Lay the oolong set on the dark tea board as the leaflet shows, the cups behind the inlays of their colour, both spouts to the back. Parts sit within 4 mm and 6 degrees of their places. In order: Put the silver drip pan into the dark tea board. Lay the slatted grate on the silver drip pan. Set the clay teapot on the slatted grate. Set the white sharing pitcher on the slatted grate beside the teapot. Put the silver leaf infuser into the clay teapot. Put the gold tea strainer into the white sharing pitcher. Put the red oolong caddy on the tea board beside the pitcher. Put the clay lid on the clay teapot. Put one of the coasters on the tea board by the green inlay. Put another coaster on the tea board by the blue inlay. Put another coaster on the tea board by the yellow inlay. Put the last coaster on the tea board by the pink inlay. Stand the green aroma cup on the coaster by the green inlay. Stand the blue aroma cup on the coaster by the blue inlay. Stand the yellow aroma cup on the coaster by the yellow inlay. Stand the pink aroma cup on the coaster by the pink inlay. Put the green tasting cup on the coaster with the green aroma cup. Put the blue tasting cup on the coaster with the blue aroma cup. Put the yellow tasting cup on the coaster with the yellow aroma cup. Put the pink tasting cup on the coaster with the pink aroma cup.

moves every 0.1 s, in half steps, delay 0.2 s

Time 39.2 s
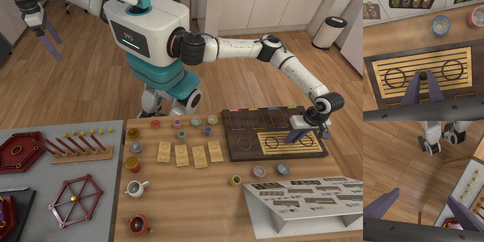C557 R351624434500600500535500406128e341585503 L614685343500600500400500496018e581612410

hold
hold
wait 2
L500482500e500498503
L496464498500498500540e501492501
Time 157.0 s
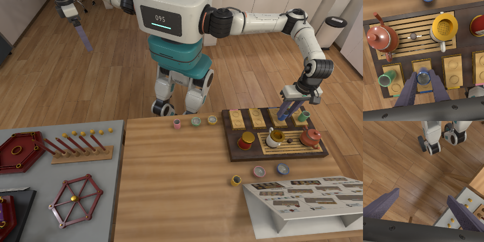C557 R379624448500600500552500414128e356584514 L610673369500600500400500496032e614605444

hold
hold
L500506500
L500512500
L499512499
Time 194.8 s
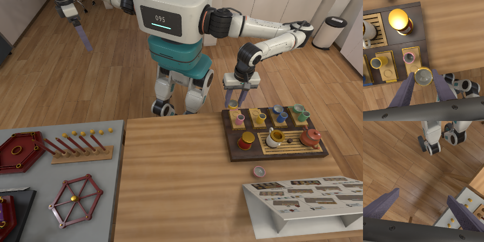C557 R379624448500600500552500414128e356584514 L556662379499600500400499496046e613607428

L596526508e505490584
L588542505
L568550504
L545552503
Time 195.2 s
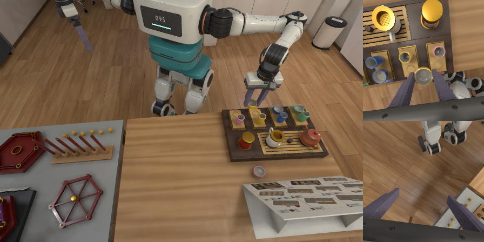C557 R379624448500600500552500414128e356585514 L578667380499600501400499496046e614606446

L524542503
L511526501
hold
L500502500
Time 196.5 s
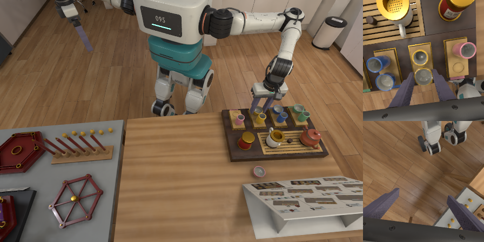C557 R379624448500600500552500414128e356585514 L585679381500600500400500495046e613606450

hold
hold
hold
hold
L500486500
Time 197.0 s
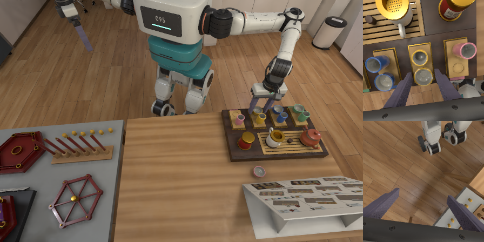C557 R379624448500600500552500414128e356585514 L585680381500600500400500495059e613606450

L500468497
L499452490e502500493
L497444479500500500503e501504475
L492452449e503500441
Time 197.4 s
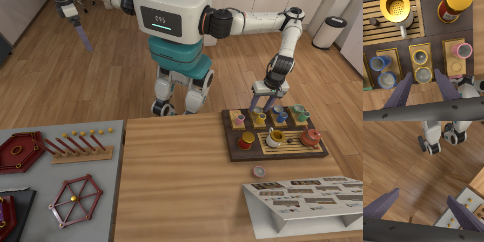C557 R379624448500600500552500414128e356585514 L584673380500600500400500495059e613606449

L488464420
L487480407
L486490403
L486494400
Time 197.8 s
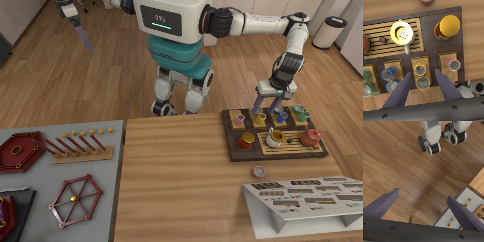C557 R379624448500600500552500414128e356584514 L582665367500600500400500495062e614606438

L486496400
L486500400
L486500400
L487502399
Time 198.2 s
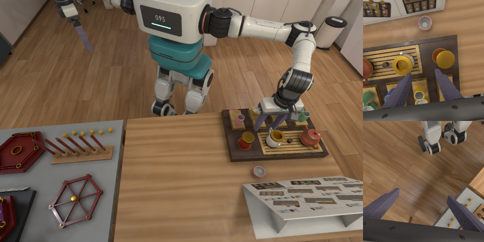C557 R379624448500600500552500414128e356584514 L579664342500600501400500495062e608602411

L487506402
L488518406
L489532413
L495550437
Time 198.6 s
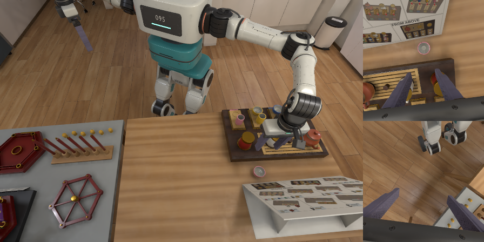C557 R379624448500600500552500414128e356584514 L575665321499600501400499495062e596602392

L498566462496502498500
L500568479
L501562486
L502546493
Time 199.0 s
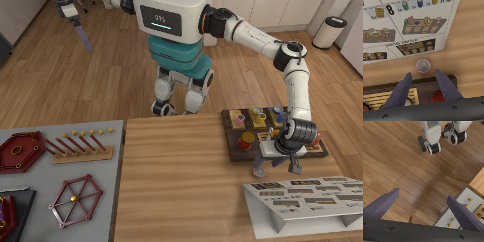C557 R379624448500600500552500414128e356584514 L574678311500600501400500496062e589605384

L502528496
L501512499
hold
hold
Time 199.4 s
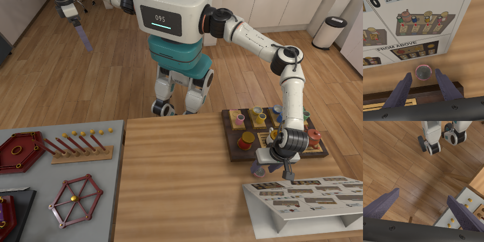C557 R379624448500600500552500414128e356584514 L574685310500600500400500496062e587607383

L500514500
L499528499
L499530499
L500522500500498500460e496498496
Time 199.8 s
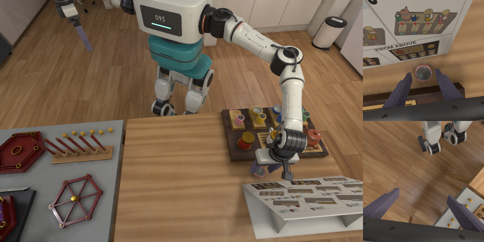C557 R379624448500600500552500414128e356584514 L574688310500600500400500496062e587607383

L500516500500498500460
L500510500500500500460
L500508500
L500502500500500500460
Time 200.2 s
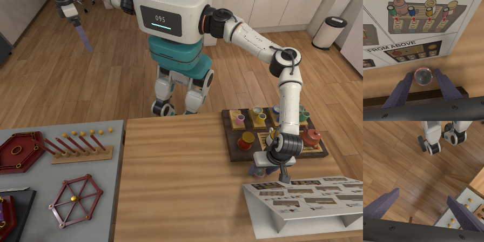C557 R379624448500600500552500414128e356585514 L574692310500600500400500496054e586608382

L500502500500500500490
L500502500500500500490
L500502500500500500490
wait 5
L500484500
L501464501
L504436507
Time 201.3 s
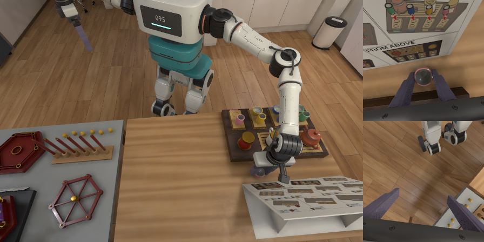C557 R379624448500600500552500414128e356585514 L574691310500600500400500496046e586607382

L505414517
L508404530
L512408543
L514424560
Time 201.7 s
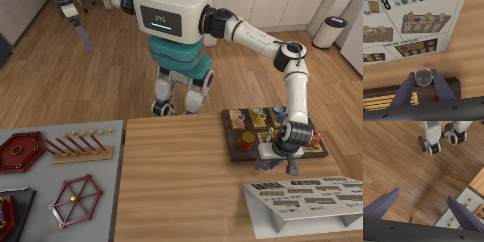C557 R379624448500600500552500414128e356585514 L575674314500600499400500496046e592603387

L511442579
L500466594
L487484603
L476496605
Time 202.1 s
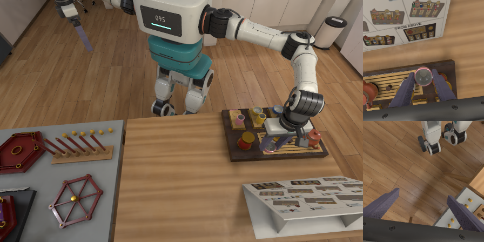C557 R379624448500600500552500414128e356585514 L577661330500600499400500496046e603602401

L469502603e527510567
L463504603e522512561
L462506601e518514559
L460508600
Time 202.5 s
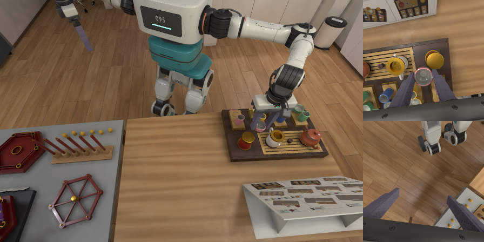C557 R379624448500600500552500414128e356585514 L571660353501600499400501496046e610604416

L459514598
L462528590
L467542575
L480554547
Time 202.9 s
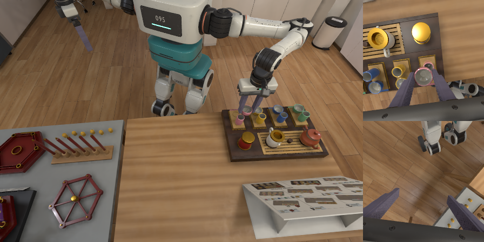C557 R379624448500600500552500414128e356585514 L562663374501600499400501496046e613605429

L492558521e501502513
L497546505
L500530500
L500514500
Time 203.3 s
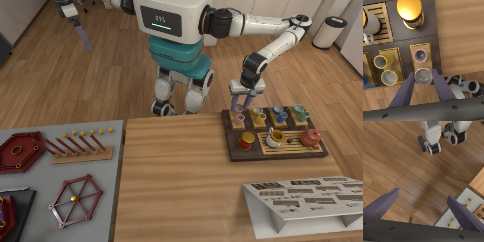C557 R379624448500600500552500414128e356585514 L560675380500600500400500496046e613605432

hold
hold
L499506499
L499512499
L500512500
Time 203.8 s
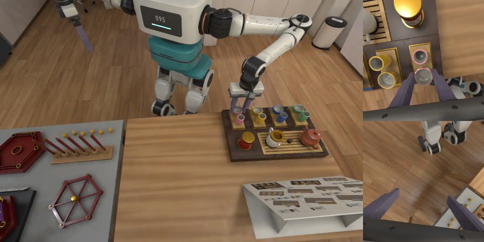C557 R379624448500600500552500414128e356585514 L560677380500600500400500496046e613605432

L500510500500500500513
L500506500
L500504500
hold
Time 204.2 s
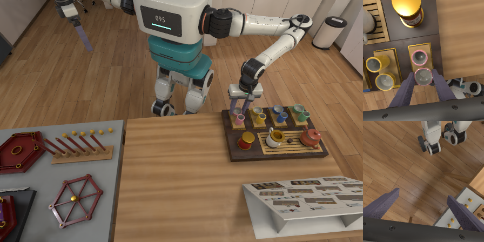C557 R379624448500600500552500414128e356585514 L559679380500600500400500496046e613604432

hold
hold
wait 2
L500486500
L501470501
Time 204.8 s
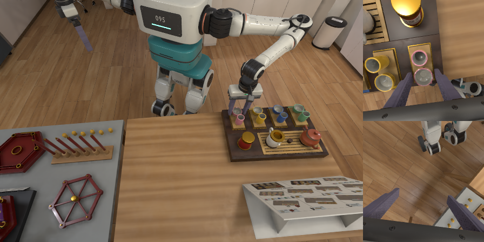C557 R379624448500600500552500414128e356585514 L559680380500600500400500496059e613604432

L515454505
L532440509500500500540e502512536
L547434514500500500540
L560434519500500500540e501498558
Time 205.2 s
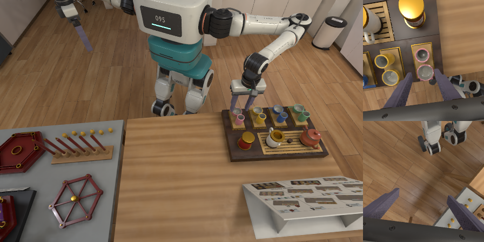C557 R379624448500600500552500414128e356585514 L562672381500600500400500496059e613605434

L565434519500500500540e500470557
Re500498500 L561436518501500499526e496450552
L552444516e495452542
L540456512e494462532
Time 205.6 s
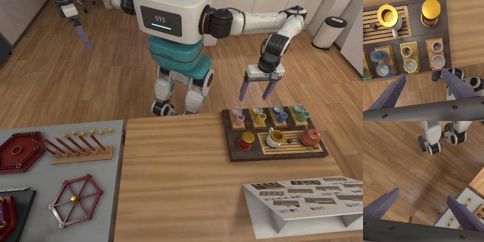C557 R379624448500600500552500414128e356585514 L576655385500600499400500496099e613601450

L528472507e495472521
L517484504e496480514
L508492500
hold
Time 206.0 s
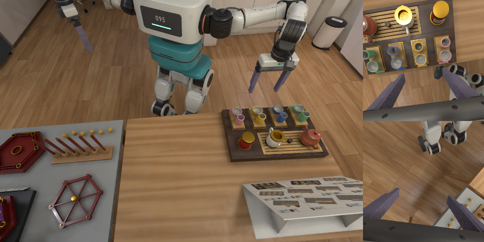C557 R379624448500600500552500414128e356585514 L583648387500600500400500496100e612594455

hold
hold
hold
hold
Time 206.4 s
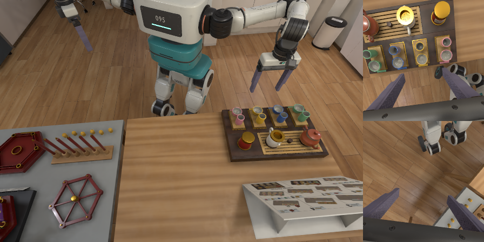C557 R379624448500600500552500414128e356585514 L583647387500600500400500496100e612594455

hold
hold
hold
hold
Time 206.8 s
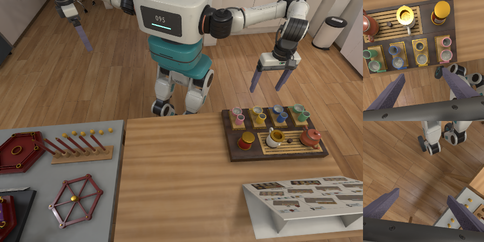C557 R379624448500600500552500414128e356585514 L583647387500600500400500496100e612594455

done
